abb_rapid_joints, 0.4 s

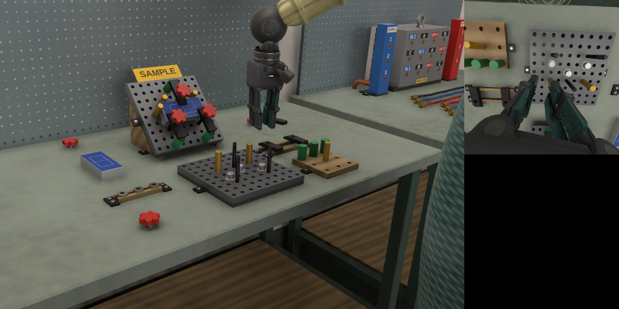R joints 140 4 46 99 -37 -58 64, 672 117 140, 2 0 -100, 9 100 0, 24. Torso joints 486. Base. Camera -300 753 489, 81 -46 -36, -48 -88 3
MoveAbsJ [139.9,4.1,46.4,99.2,-37.3,-58.1,63.6], vmax, fine, tool0;
g_MoveTo 24.2;
Set_torso [486.3];
Set_base [0.0,0.0,0.0];

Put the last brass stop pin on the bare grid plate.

MoveAbsJ [143.6,12.0,42.5,108.5,-40.2,-55.7,62.1], vmax, fine, tool0;
